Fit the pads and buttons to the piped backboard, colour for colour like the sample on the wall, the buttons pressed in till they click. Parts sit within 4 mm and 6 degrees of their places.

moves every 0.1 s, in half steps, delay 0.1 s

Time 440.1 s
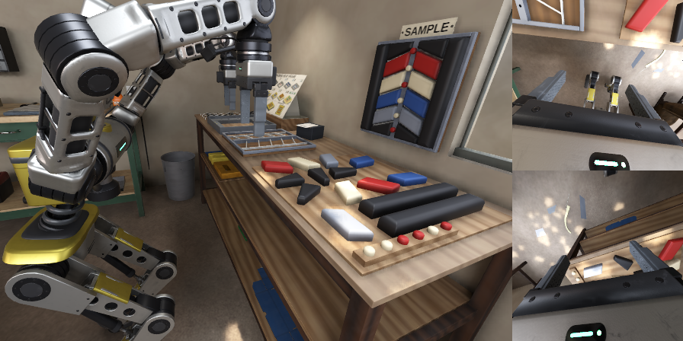C522 R498524378500600500474500597110e442494340 L476529482500600500526500403110e409493501

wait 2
R500502500e500494496 L500502500e500494504
Re500488492 Le498486508
Re501482488 Le497480510
Re501480486 Le497476512
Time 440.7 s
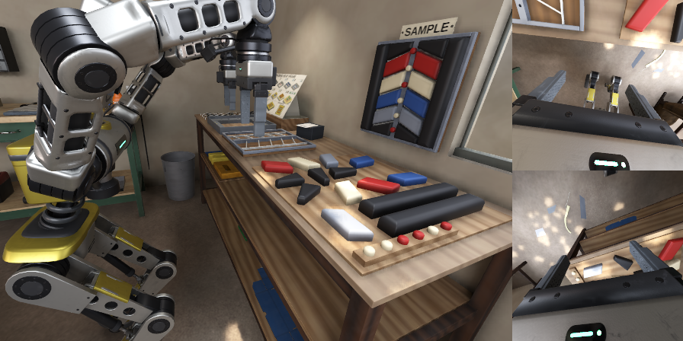C522 R498525378500600500474500597110e442492338 L476529482500600500526500403110e409491502

Re501476486 Le497472512
Re501472486 Le497470514
Re501470484 Le499468514
Re503470484 Le499466514
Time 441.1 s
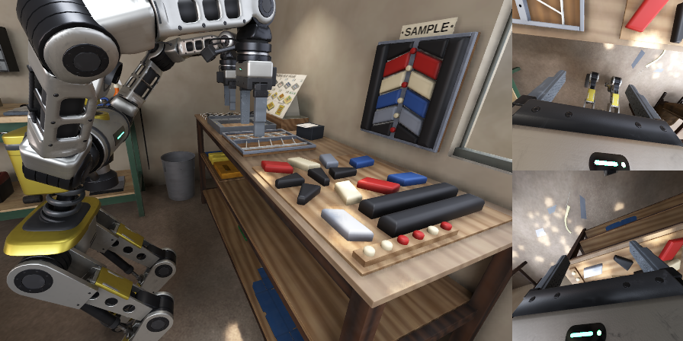C522 R498525378500600500474500597110e442486335 L476529482500600500526500403110e408484505

Re503470486 Le499466512
Re503470488 Le501468512
Re503472490 Le501470510
Re503476490 Le502474508
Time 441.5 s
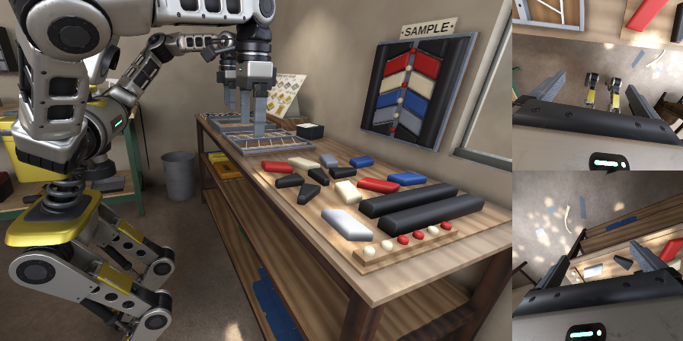C522 R498525378500600500474500597110e443479332 L476529482500600500526500403110e408477507

Re502480492 L500498500e502478506
R500498500e502484494 Le502484504
Re502490498
hold
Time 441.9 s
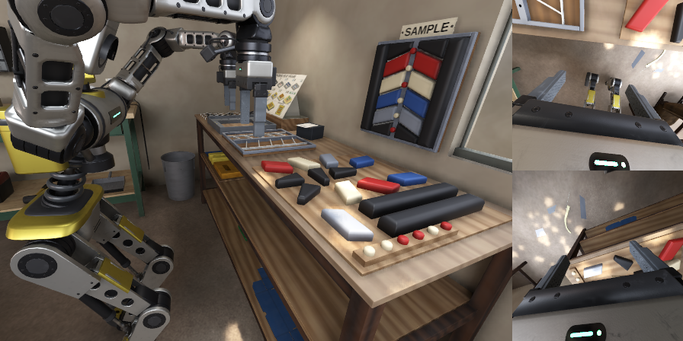C522 R498525378500600500474500597110e443476331 L476529482500600500526500403110e409474509

hold
hold
B500500506
B500500519
B500500535
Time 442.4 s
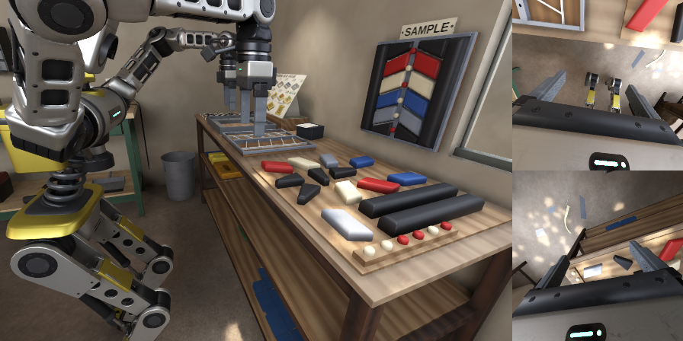C522 R498525379500600500473500596110e445476333 L475529483500600500527500404110e406474509

L498500504 B500500549
R500500504 B500500560
B500500567
B500500570
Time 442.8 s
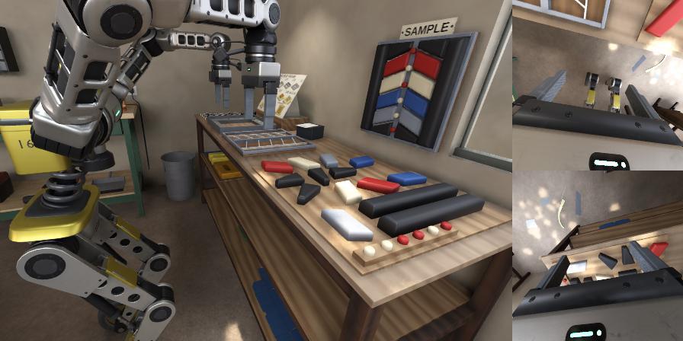C522 R502525400500600500458500591110e459476346 L463529498500600500542500409110e389474514

B500500569
B500500564
B500500556
B500500545
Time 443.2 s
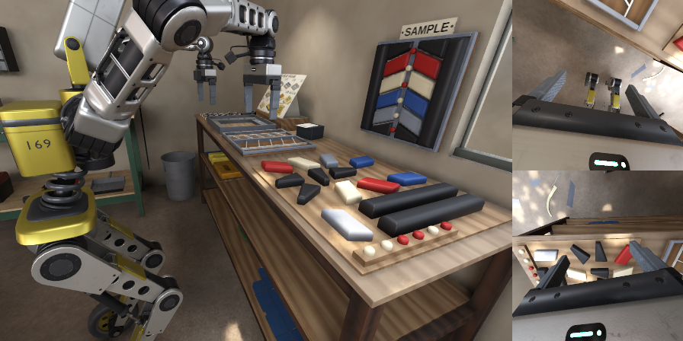C522 R503525426500600500441500580110e470476364 L444529514500600500559500420110e370474515

R502500498 B500500531
B500500515
R502500496 L502498498 B504500506
B515500506
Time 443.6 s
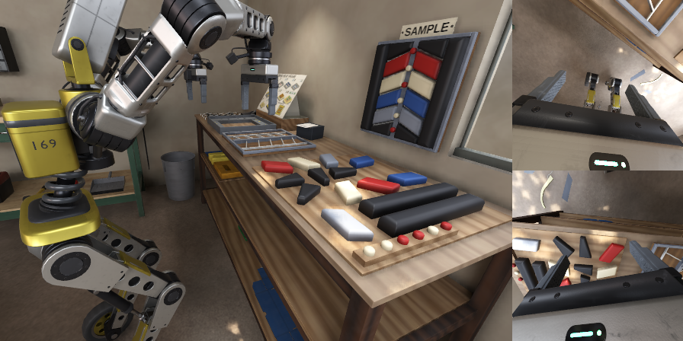C522 R502525436500600500434500575110e474476370 L436529520500600500566500425110e364474515

L504502500 B528500512
B541501518
B550501523
R500500504 L500500502 B557501527
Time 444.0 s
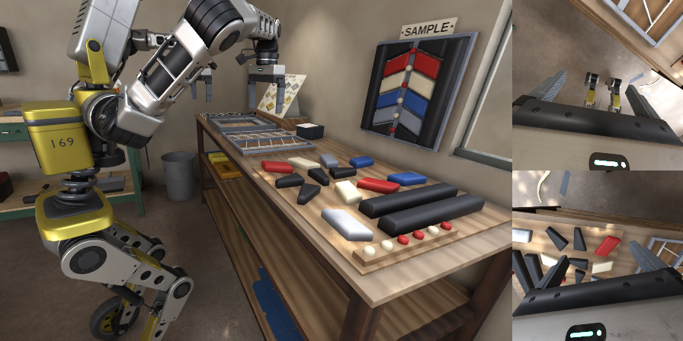C522 R513524453500600500431500572110e488476386 L443529533500600500569500428110e372474525

B561502529
B563502529
B561502528
B555501525
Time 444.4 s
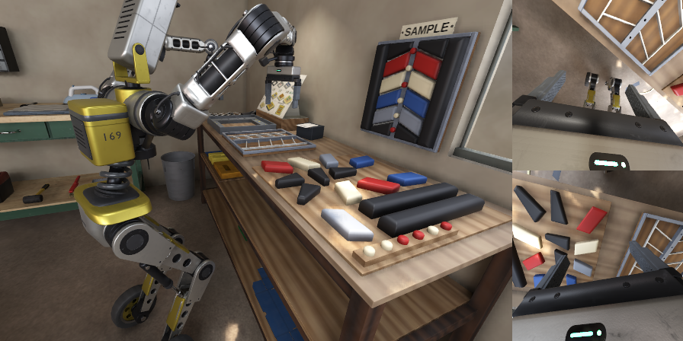C522 R527524480500600500425500567110e509476415 L451529555500600500575500433110e382474543

B547501522
B537501518
R498498496 B525500512
B512500505
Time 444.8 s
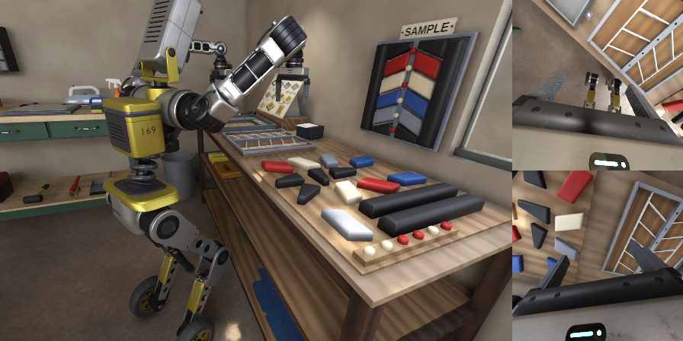C522 R537525503500600500421500562110e522476433 L457529572500600500579500438110e387474554

hold
hold
R500500500
hold
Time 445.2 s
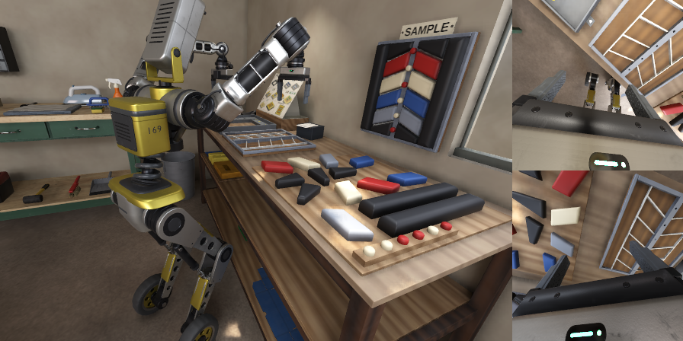C522 R537524504500600500421500561110e522476434 L457529573500600500579500439110e387474555

hold
hold
hold
Re510512499
Re524526499
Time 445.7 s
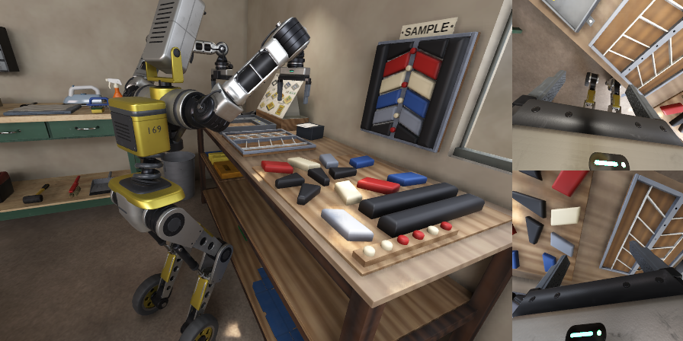C522 R537524504500600500421500561110e523477434 L457529573500600500579500439110e387474555

Re530536500
Re530538502
Re528538504
Re526536506
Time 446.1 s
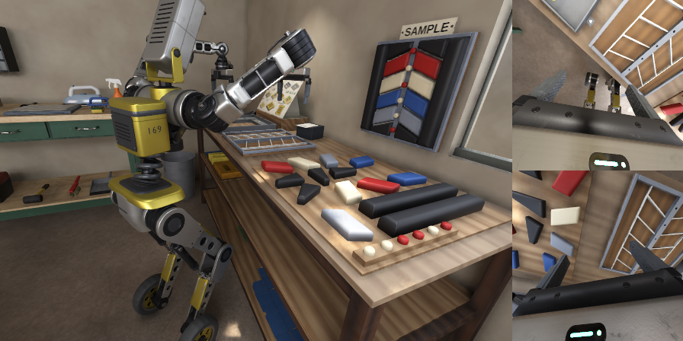C522 R537524504500600500421500561110e529485434 L457529574500600500579500439110e387474555

Re524536507
Re521536509
Re521538511
Re519536513
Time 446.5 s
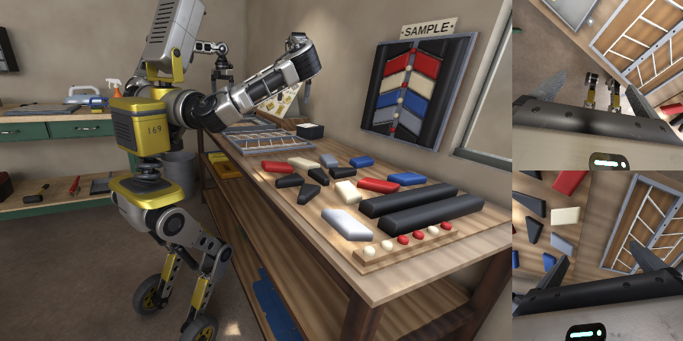C522 R537524504500600500421500561110e534493436 L457529573500600500579500439110e387474555

Re517536513
R493508488498504502500e516536503 L486506497
R484518469496512502500 L468514494e463514516
R475526446496520504500 L446520491e438530530
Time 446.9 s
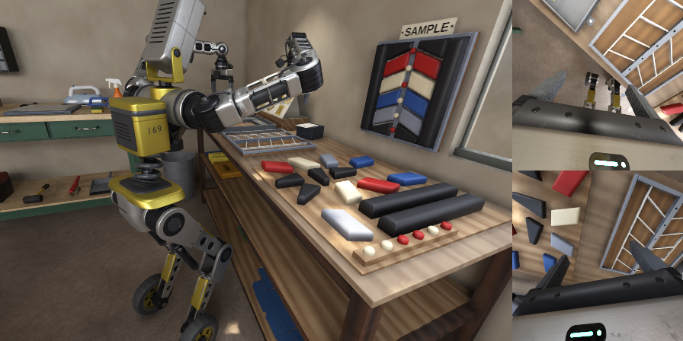C522 R536526502499600499423500563110e537500435 L455530573500600500579500439110e384475556

R468534430494526506500 L429528488e422544537
R467544418493530510500 L419532485e412544529
R469548410493532510500 L413534485e411536513
R472548406491534511500 L411534485e410538505
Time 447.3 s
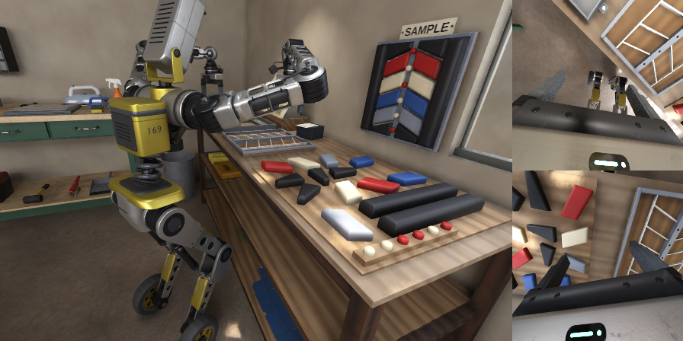C522 R529535484494600495439500580110e538507419 L437537570500600500579500439110e365483562

R476548406491534511500 L411534485e411554507
R481550409493534512500 L411536485
R485548409495534512500 L413536485
R492538427495528510500 L433526486
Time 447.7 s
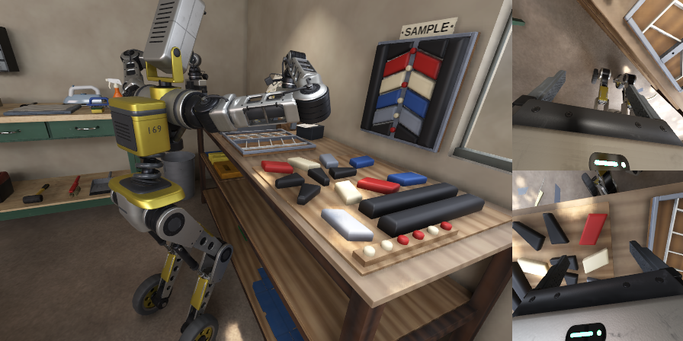C522 R525545466485599494459500591110e533519400 L420544567501600500579500439110e346496561

R497524456496518506500 L460514492
R500518474498510504500 L478510499
R501514476500510504500 L482508499e486524501
R502512474498510504500 L482506497e486526501
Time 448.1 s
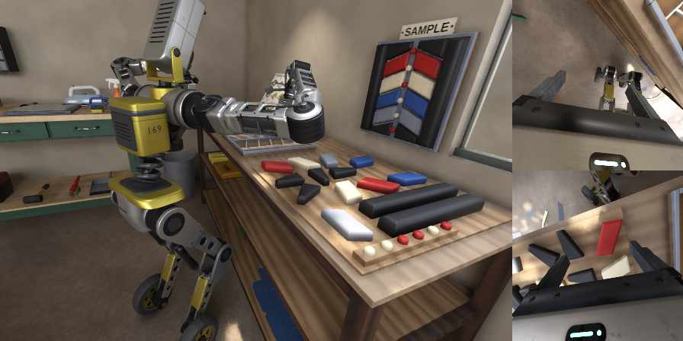C522 R525550456480598495473499596110e529525393 L411547566500600500579500438110e339502561

R502512474498510504500e485514477 L482508497
R500514474498510504500 L482508497
R503524454500516506500 L478508495
R508538430500526508500e438520430 L476508495
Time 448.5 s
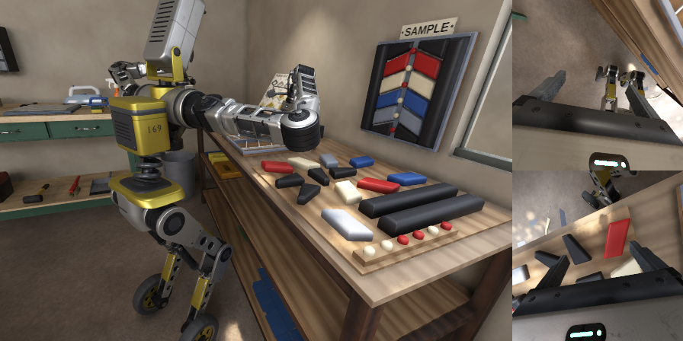C522 R525553450476597495479500598110e524529386 L407549565500600500579500439110e336506560

R515546415499534512500e417496419 L484506497
R520548409497536512500e410476424 L492502500
R525548411499534510500e413464443
R529548414499534510500e428456460
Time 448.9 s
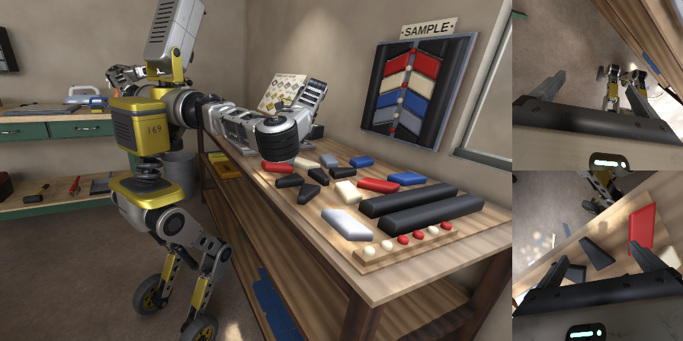C522 R528563432468595502504500600110e506526371 L404550564500600500579500439110e334509559

R533536420499532510500e445448475
R532520428501528510500e467450490
R527514448502522506500e480470495
R520518465500514504500e492488498
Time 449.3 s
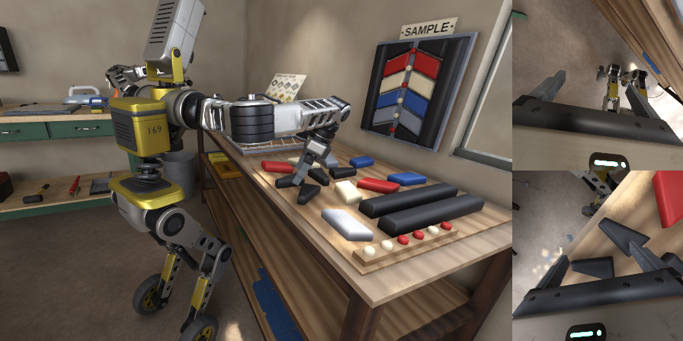C522 R535570416462592511527500596110e497516367 L404550564500600500579500439110e334509559

R509516483500506502500
R502512496
R500506500
hold
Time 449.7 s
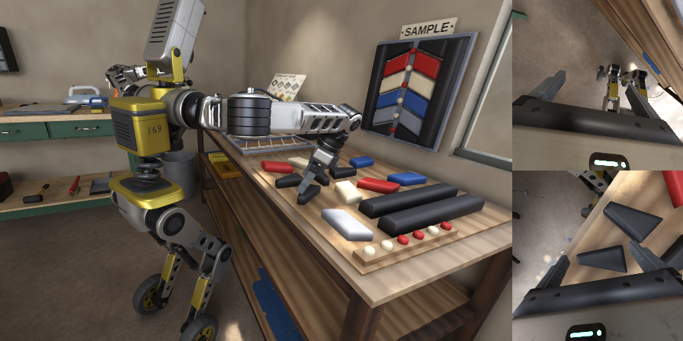C522 R537573412461591513531500595110e497516367 L404550564500600500579500439110e334509559

hold
R504516500
R506532500
R504534500
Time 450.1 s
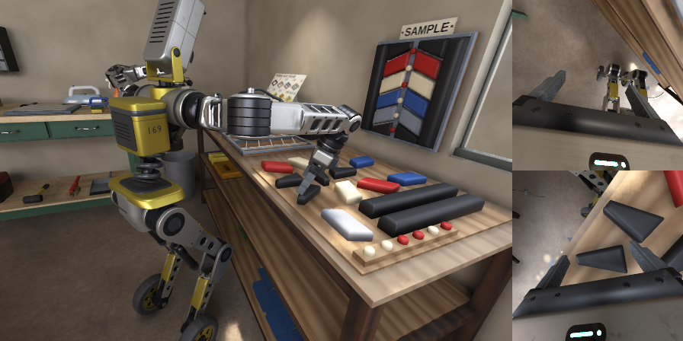C522 R537576412461591512531500595110e498516368 L404550564500600500579500439110e334509559

R502528498
R500520500
R500512500
hold
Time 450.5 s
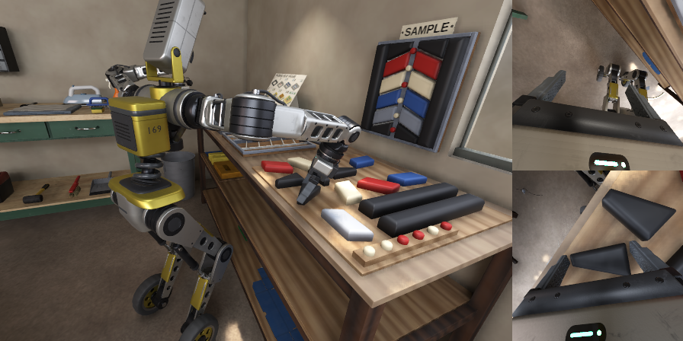C522 R538580412461591512531500595110e499517368 L404550564500600500579500439110e334509559

hold
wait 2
R500500500500500500460
R500500500500500500460
R500500500500500500460
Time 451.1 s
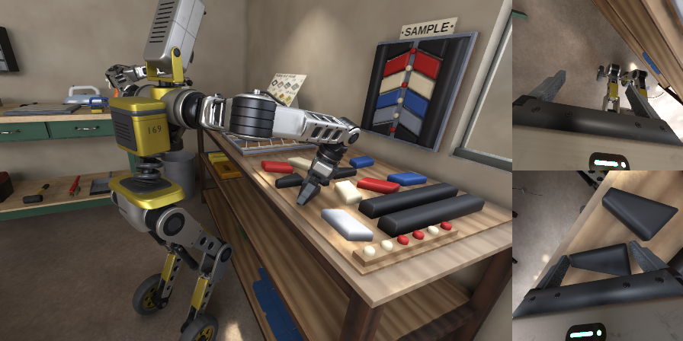C522 R538581412461591512531500595099e499517368 L404550564500600500579500439110e334509559

R500500500500500500490
R500496500500500500490
R500478500500500500490
R500458504
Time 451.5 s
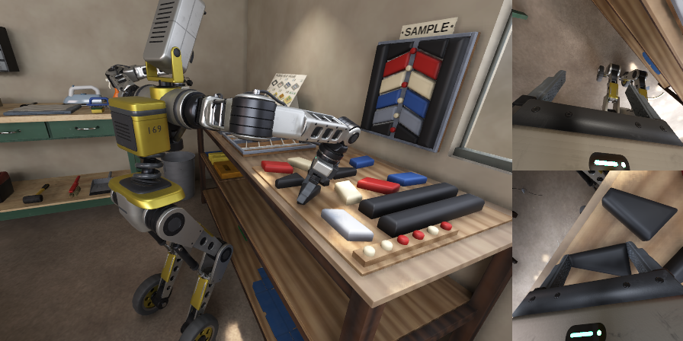C522 R538579412461591512531500595099e499516368 L404550564500600500579500439110e334509559

R505446522500510500500
R511444543500520500500
R518460561500528502500
R521480575500532502500e539514518
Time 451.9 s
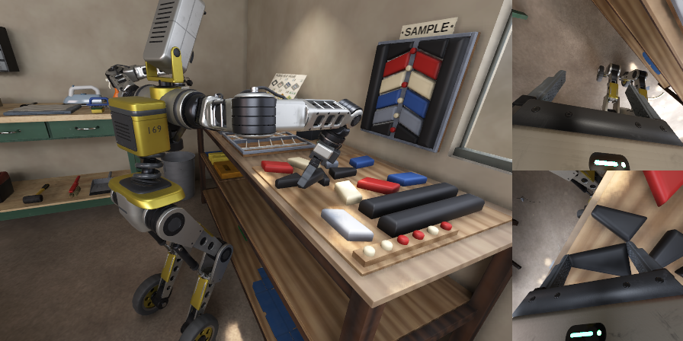C522 R540568420463591517543501590099e501516369 L404550564500600500579500439110e334509559

R523492582500536500500
R523496582500538500500
R521498581500538500500 L500500500
R521500581500536500500
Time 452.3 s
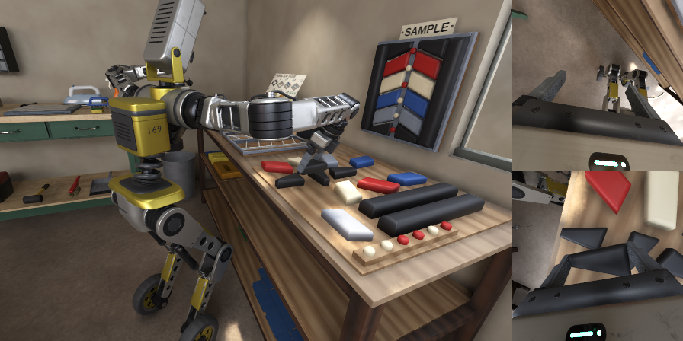C522 R545567438468591526566502575099e510518374 L404550564500600500579500439110e334509559

R519500581500536500500
R519500579500536500500
R519500579500536500500
R519500579500538500500
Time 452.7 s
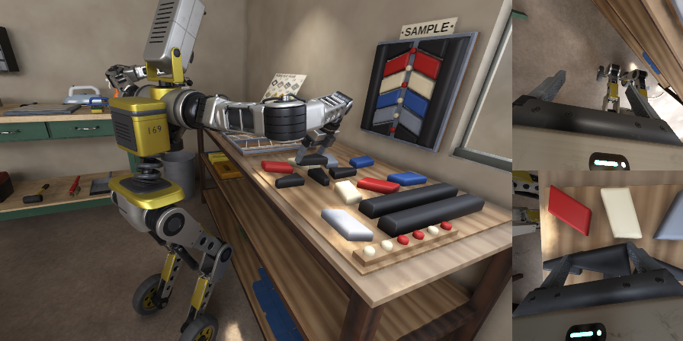C522 R549567456476591533583502555099e518521380 L404550564500600500579500439110e334509559

R517500581500538500500
R517498581500536500500
R517498579500536500500
R517500579502538502500
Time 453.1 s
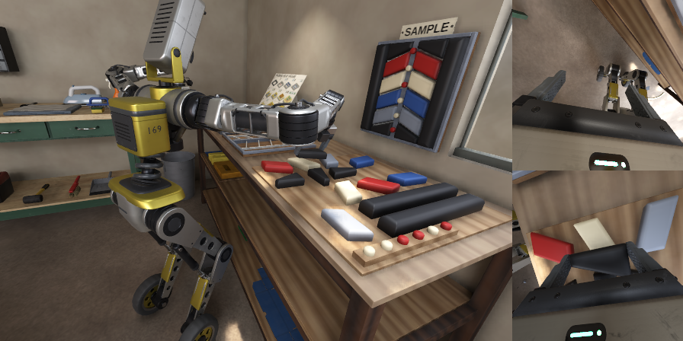C522 R553567473485592537595503530099e527525389 L405550564500600500579500439110e334509559

R515500579502538500500
R513500579500536500500
R513498581500536500500
R513498579500538502500
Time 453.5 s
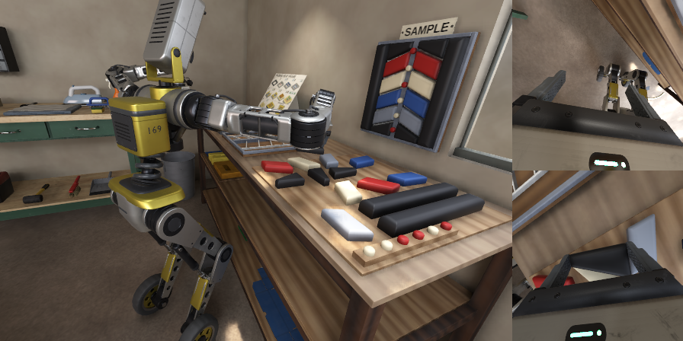C522 R556567491496591540600504503099e535530402 L404550564500600500579500439110e334509559

R513498579500538500500e528512566
R511500579500536500500
R511498579502536500500
R509500579502538500500
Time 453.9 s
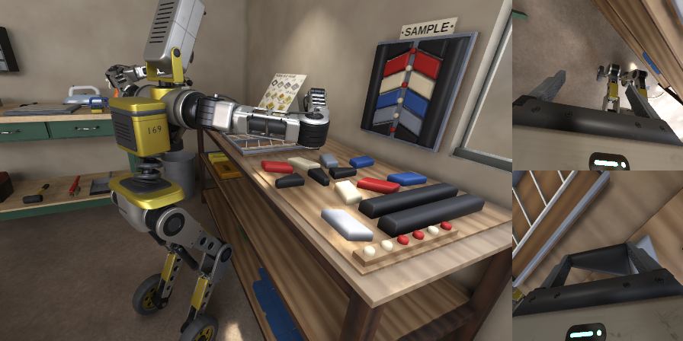C522 R559567508506591540597504475099e540533417 L404550564500600500579500439110e334509559

R509500579500538500500
R507500579500536502500
R507498577502536500500
R507500577502536500500
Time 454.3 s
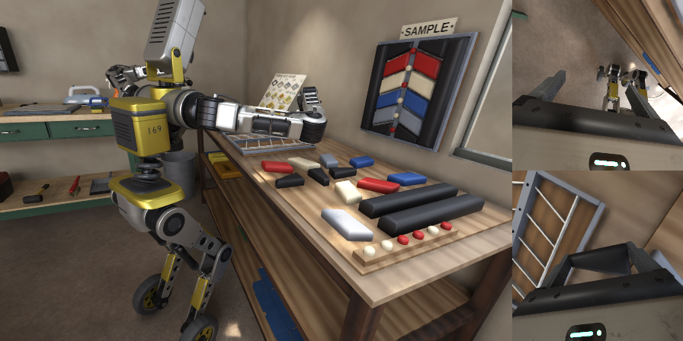C522 R561567525516591537586505450099e542534435 L405550564500600500579500439110e334509559

R505498578502536500500
R505500578500536500500
R505498578500536500500
R503498576502538500500
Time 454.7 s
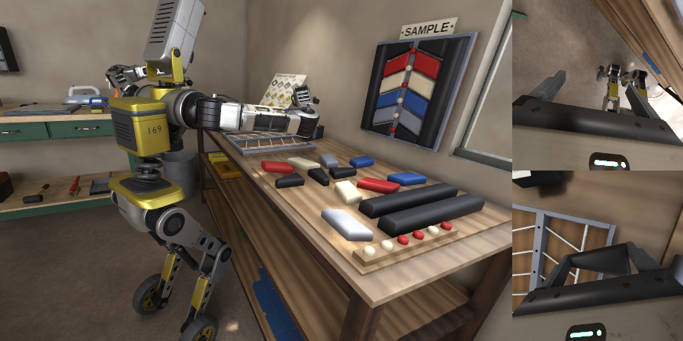C522 R562566544526591531567506426099e540533455 L405550564500600500579500439110e334509559

R501500576502538500500
R501500576502536500500
R502502572502532498500
R500508562500528498500
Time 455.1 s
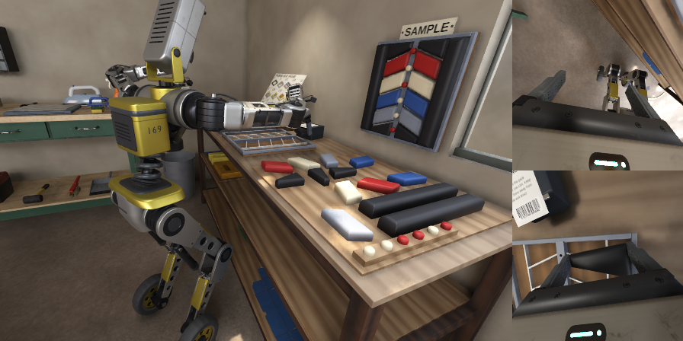C522 R562567558532591525547507412099e531530475 L404550564500600500579500439110e334509559

R501514542500520500500
R501518524502512500500
R501516510
R500510504
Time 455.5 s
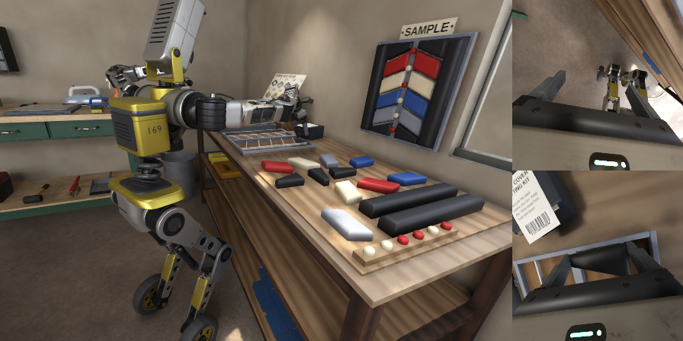C522 R562570565535591522538507408099e524530484 L405550564500600500579500439110e334509559

R500506500
hold
hold
hold
R498510502
